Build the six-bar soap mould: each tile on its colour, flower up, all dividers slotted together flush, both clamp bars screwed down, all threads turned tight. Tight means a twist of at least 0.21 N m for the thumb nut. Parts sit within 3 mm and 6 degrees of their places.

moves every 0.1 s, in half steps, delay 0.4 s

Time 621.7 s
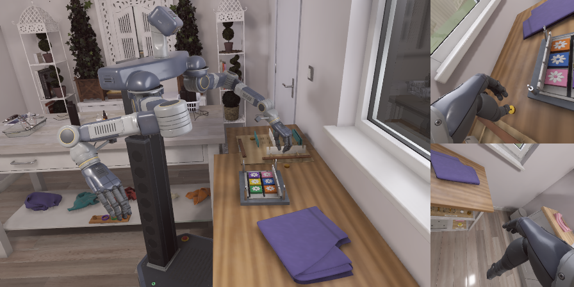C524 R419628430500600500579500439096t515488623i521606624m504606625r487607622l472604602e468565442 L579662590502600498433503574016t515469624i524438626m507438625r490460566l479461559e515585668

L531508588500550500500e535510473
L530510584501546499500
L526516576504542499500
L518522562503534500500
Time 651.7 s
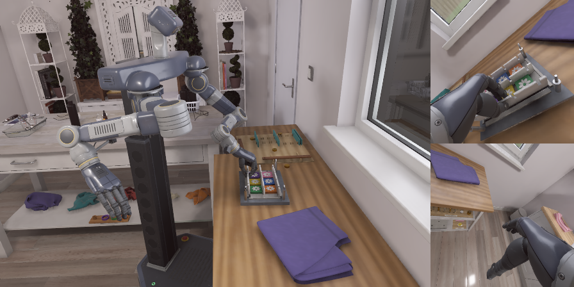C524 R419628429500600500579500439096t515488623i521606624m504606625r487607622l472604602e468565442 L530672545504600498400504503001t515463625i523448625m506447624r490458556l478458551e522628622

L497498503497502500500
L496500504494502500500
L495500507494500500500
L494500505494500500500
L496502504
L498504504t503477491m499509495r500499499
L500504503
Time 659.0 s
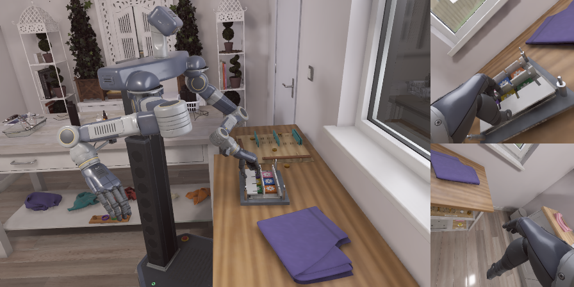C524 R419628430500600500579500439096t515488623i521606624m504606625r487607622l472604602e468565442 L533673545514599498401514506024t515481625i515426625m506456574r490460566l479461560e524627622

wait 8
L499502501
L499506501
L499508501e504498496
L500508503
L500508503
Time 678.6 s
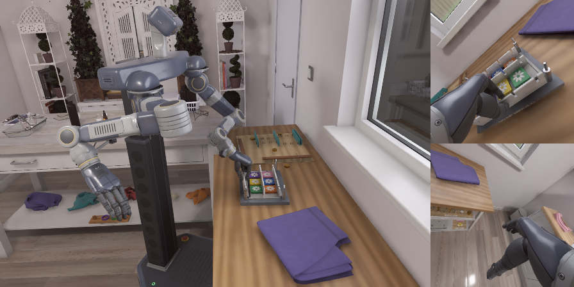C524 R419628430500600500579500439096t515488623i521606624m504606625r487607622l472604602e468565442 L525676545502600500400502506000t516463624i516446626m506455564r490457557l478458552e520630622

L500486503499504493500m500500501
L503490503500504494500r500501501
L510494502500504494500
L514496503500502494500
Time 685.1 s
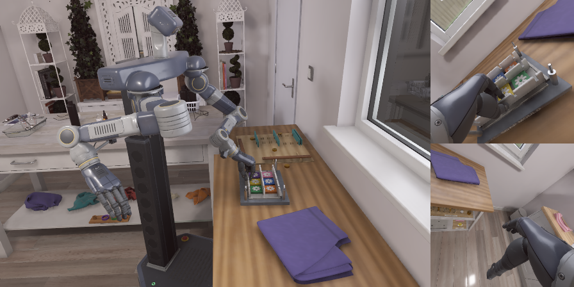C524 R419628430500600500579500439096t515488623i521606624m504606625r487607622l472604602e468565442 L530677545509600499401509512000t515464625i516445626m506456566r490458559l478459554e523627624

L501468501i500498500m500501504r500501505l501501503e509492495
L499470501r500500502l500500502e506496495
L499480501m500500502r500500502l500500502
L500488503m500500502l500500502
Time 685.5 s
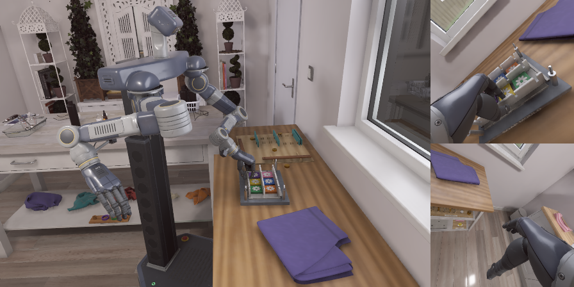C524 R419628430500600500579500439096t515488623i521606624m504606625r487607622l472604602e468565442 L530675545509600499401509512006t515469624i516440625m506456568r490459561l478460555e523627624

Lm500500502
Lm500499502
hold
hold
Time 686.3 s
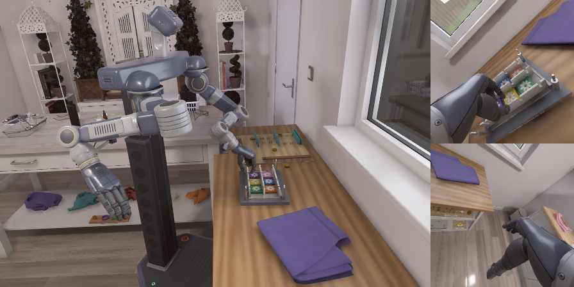C524 R419628430500600500579500439096t515488623i521606624m504606625r487607622l472604602e468565442 L530668545509600499401509512007t515469624i516438626m506456574r490460566l479461559e525625623

hold
hold
hold
hold
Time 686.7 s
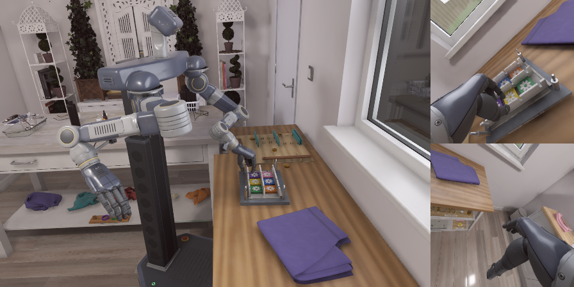C524 R419628430500600500579500439096t515488623i521606624m504606625r487607622l472604602e468565442 L530668545509600499401509512007t515469624i516438626m506456574r490460566l479461559e525625623

hold
hold
hold
hold
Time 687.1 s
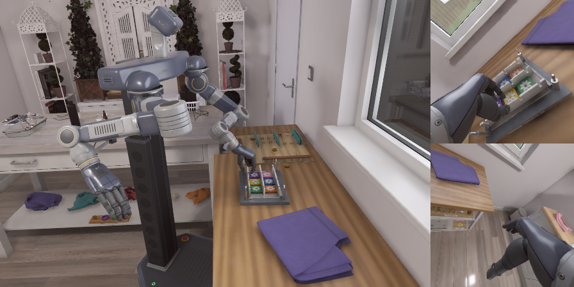C524 R419628430500600500579500439096t515488623i521606624m504606625r487607622l472604602e468565442 L530668545509600499401509512007t515469624i516438626m506456574r490460566l479461559e525625623

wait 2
L499498501
R500496503e503504503 Le503508497
Re503510503 L497498503e504518496
Re503514503 Le506526495
Re504514504 Le506528492
R497498503e504516504 Le506530492
Re501516504 Le506530492
Re503514503 Le506526492
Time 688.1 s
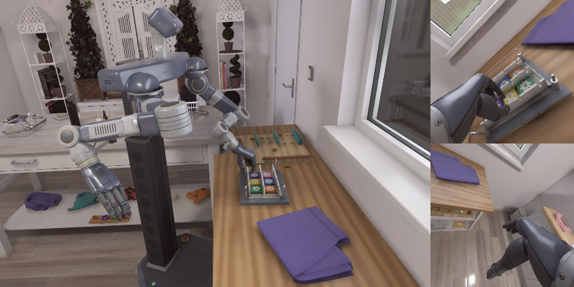C524 R419628430500600500580500439096t515488623i521606624m504606625r487607622l472604602e468567442 L530668545509600499401509512007t515469624i516438626m506456574r490460566l479461559e525627622

R500500503e503512503 L500500503e505518493
Le503510497
hold
L499500501
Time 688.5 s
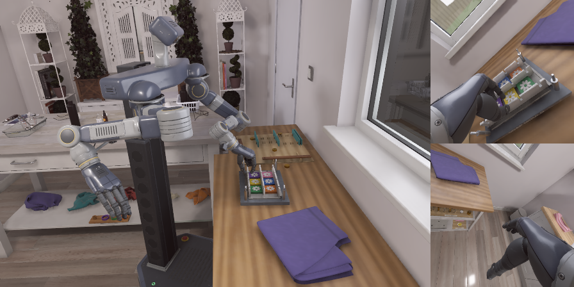C524 R419628430500600500579500439096t515488623i521606624m504606625r487607622l472604602e468571443 L530668545509600499401509512007t515469624i516438626m506456574r490460566l479461559e527635620

hold
hold
hold
Lt500501500i500498500
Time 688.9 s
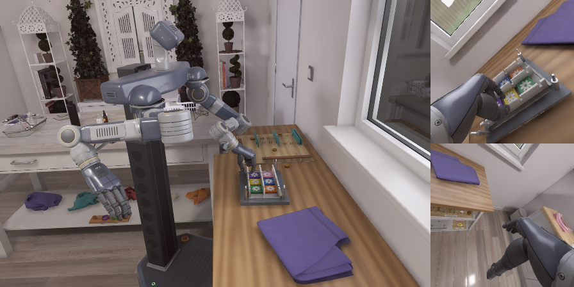C524 R419628430500600500579500439096t515488623i521606624m504606625r487607622l472604602e469572443 L530668545509600499401509512007t515469624i516438626m506456574r490460566l479461559e527637620

Lt499509502i500488502m499499507
Lt499524502i502475502m498489532
Lt500534500i505466500m498462547
Lt501534497i505471498m500447541
Li506481497m502454519
Li504491497m502470503
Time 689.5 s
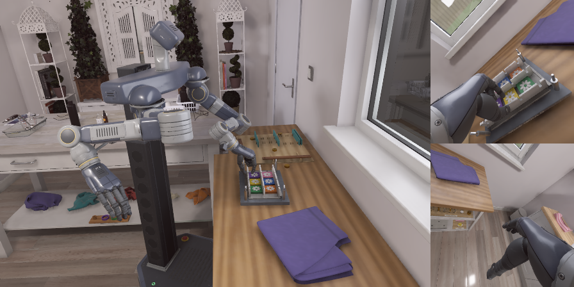C524 R419628430500600500579500439096t515488623i521606624m504606625r487607622l472604602e469572443 L530668545509600499401509512022t514478626i516426627m506456585r490460566l479461559e527637620

hold
Lm500493500
hold
hold
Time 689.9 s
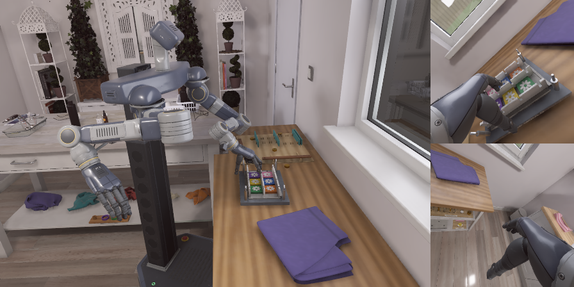C524 R419628430500600500579500439096t515488623i521606624m504606625r487607622l472604602e469572443 L530668545509600499401509512095t515510624i522397625m506404626r490460566l479461559e527637620

hold
L509486513t500489501i500505500m500507500
L520474528499498501500t500484501i500509500m500512500
L539474549m500512500
L556480568501498501500t500489500m500512500e494466586
L568486584501498501500t500487500i501506499m500512500e481456607
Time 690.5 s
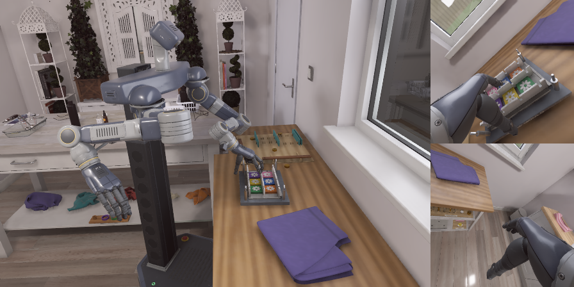C524 R419628430500600500579500439096t515488623i521606624m504606625r487607622l472604602e469572443 L530668545509600499401509512096t515512623i523399626m506394625r490460566l479461559e527636621

L578492594500498503500t500486500i501509499m500512500e462454616
L580494597500498503500t500488500i500510500m500512500e449454611
L582492599500496503500t500490500i500511500m500512500e445454594
L580492597t500491500i500512500m500512500e444456578
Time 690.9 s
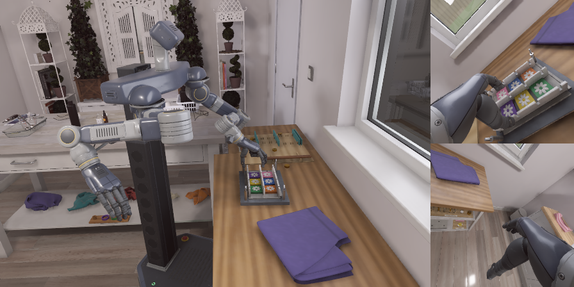C524 R419628430500600500579500439096t515488623i521606624m504606625r487607622l472604602e468572443 L540663557508600499401508510070t515494624i523408626m506409625r490460566l479461559e525629639

L580494597500496500500t500491500i500512500m500512500e447460564
L580494597500496500500t500491500i500513500m500512500e457462550
L582492599500496503500t500492500i500512500m500506500e467462538
L582492596t500497500i500506500m500506500e475466529
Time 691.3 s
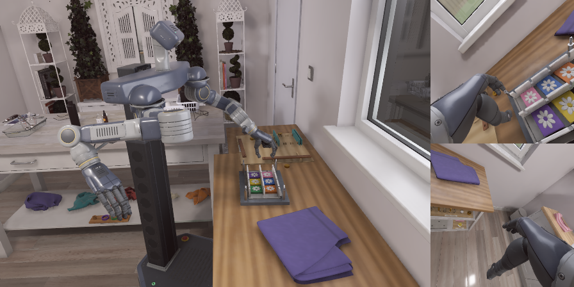C524 R419628430500600500579500439096t515488623i521606624m504606625r487607622l472604602e468572443 L556662575505600499401505509045t515481624i524419626m506423626r490460566l479461559e517622656

L582492596500498500500t500497500i500505500e483468520
L580494597500496500500t500497499i499503499m500504499e494472514
L580492597t500498500i500502500m500501500e504474507
L579492596501498501500e514476501
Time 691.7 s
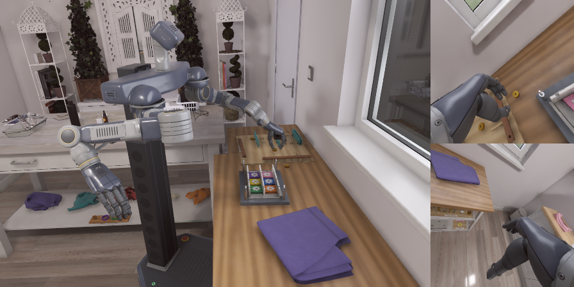C524 R419628430500600500579500439096t515488623i521606624m504606625r487607622l472604602e469572443 L574660597504600500400504506019t515470625i524435626m506437626r490460566l479461559e507613668

L579492596501496501500m500499500e522482494
R497500500 L580494594e527488489
L580494594499498501500e538490482
L572496588500498503500e541494476
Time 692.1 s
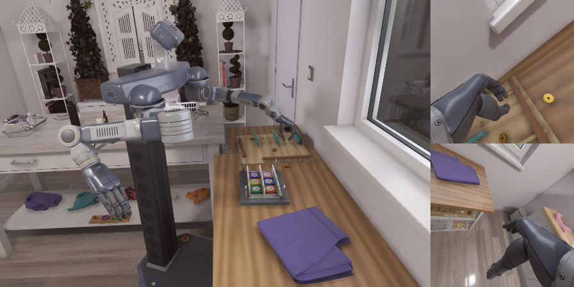C524 R419628430500600500579500439096t515488623i521606624m504606625r487607622l472604602e469572443 L595659621502600500400502504011t515467624i524440625m506440625r490460566l479461559e506605671

L561500577e541498474
L547508557501498499500e534504475
L531514540e529504479
L515512522e515506487
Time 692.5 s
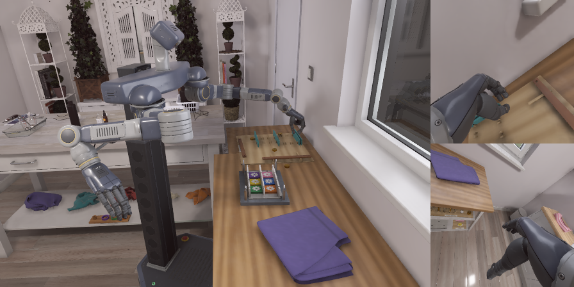C524 R419628430500600500579500439096t515488623i521606624m504606625r487607622l472604602e468572443 L611658639500600499400500502012t515467625i524440626m506440625r490460566l479461559e511602669

L504508507
L499502501500498500500
hold
L497498500
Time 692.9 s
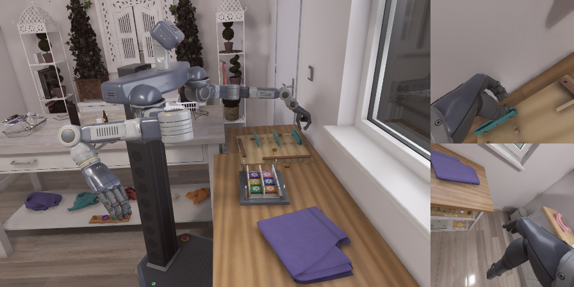C524 R419628430500600500580500439096t515488623i521606624m504606625r487607622l472604602e468572443 L623659652500600499400500501012t515467625i524440626m506440625r490460566l479461559e519602664

hold
hold
hold
hold
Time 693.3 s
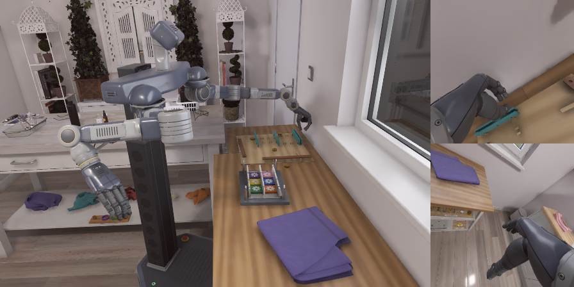C524 R419628430500600500579500439096t515488623i521606624m504606625r487607622l472604602e468572443 L623660654500600499400500500012t515467625i524440626m506440625r490460566l479461559e520603663

L497498497
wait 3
R497504500 L497504500
R497518500e501518501 L497516500e501516499
R499534501e501534501 L497532500e501534499
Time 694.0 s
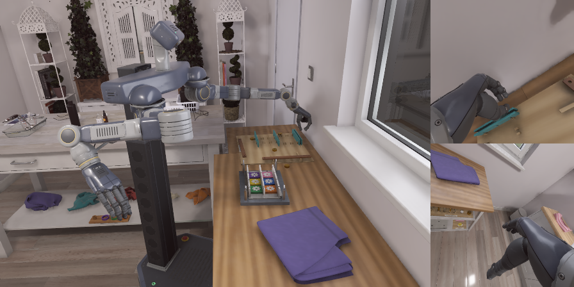C524 R419628430500600500579500439096t515488623i521606624m504606625r487607622l472604602e468572443 L623660653500600499400500500012t515467625i524440626m506440625r490460566l479461559e520603663

R499544501e503542500 L499544501e503544497
R499546499e503542500 L499544501e503542497
R497540500e501540501 L497538500e501538499
R497526500e503532503 L497526500e501532501
Le501516501
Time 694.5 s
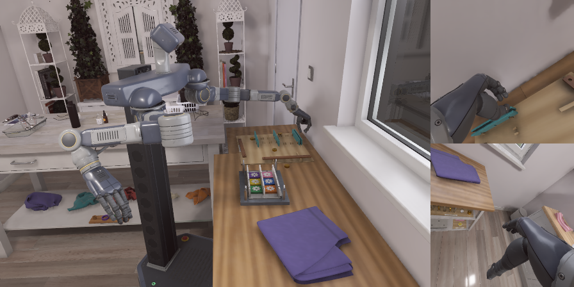C524 R419632430500600500579500439096t515488623i521606624m504606625r487607622l472604602e468576443 L623665653500600499400500500012t515467625i524440626m506440625r490460566l479461559e520607663

hold
hold
hold
hold
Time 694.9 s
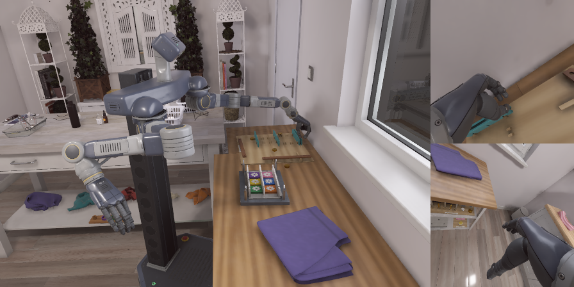C524 R419641430500600500579500439096t515488623i521606624m504606625r487607622l472604602e468584443 L623674653500600499400500500012t515467625i524440626m506440625r490460566l479461559e519616663

hold
hold
hold
hold
hold
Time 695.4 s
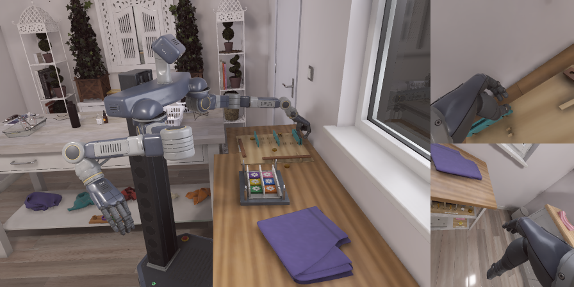C524 R419641430500600500579500439096t515488623i521606624m504606625r487607622l472604602e468585443 L623673653500600499400500500012t515467625i524440626m506440625r490460566l479461559e519616663

hold
L497506497
L497512497503502500500
L497520497
L499524499
L499522499
L497516500
L499510501
L499504501
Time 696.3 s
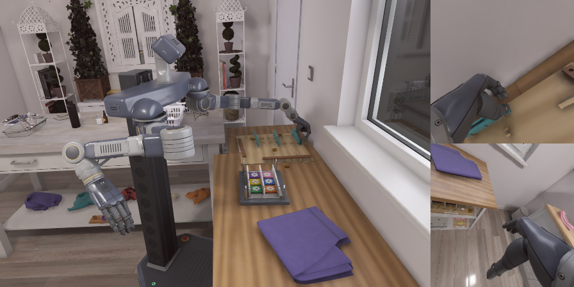C524 R419641430500600500579500439096t515488623i521606624m504606625r487607622l472604602e468585443 L623677653500600501400500501012t515467625i524440626m506440625r490460566l479461559e520618662

hold
L497500500
hold
hold
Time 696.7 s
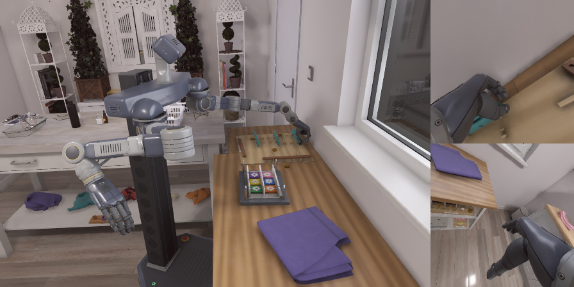C524 R419641430500600500579500439096t515488623i521606624m504606625r487607622l472604602e468585443 L623680653500600501400500501012t515467625i524440626m506440625r490460566l479461559e520619662

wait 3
L499498501
L501498504499498499500
L502498509
L499498511
L498498513
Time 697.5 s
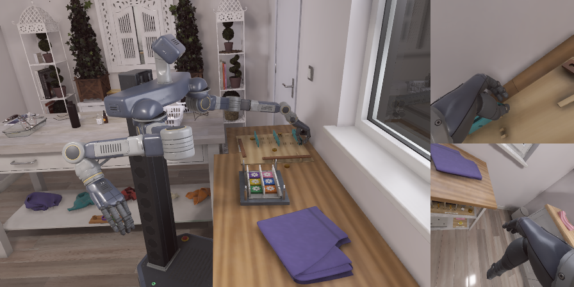C524 R419641430500600500579500439096t515488623i521606624m504606625r487607622l472604602e468585443 L623681653500600501400500501012t515467625i524440626m506440625r490460566l479461559e520620662

L498498513
L497498511
L497498511
L498500513
